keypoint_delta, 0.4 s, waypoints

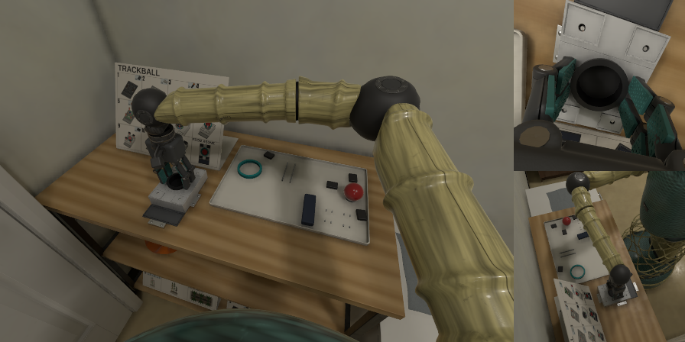R -237 508 487, 0 100 0, -96 0 30, 66. Base. Camera 1369, 0 70 71, 100 0 0

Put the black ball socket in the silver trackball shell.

R500506500493501502506501498 B500500500
